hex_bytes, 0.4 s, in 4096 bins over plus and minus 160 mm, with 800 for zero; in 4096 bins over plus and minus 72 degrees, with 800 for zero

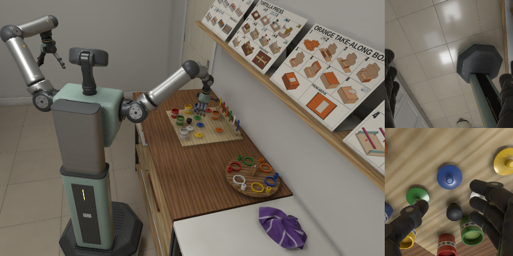R 185 974 1573, -1 100 -1, -30 -2 -95, 52, tips 0 -35 145, 23 34 146, 0 34 147, -23 34 146. L -819 785 1653, 0 100 0, 100 0 -6, 126, tips 0 76 145, 23 -74 147, 0 -74 147, -23 -74 147. Base. Camera 1104, 7 58 81, 99 -12 0

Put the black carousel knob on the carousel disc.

4FA82E8EB7F9811667958800800800800800800800800800800800800801800801800800800000800800800800800800800800800800800800800800800
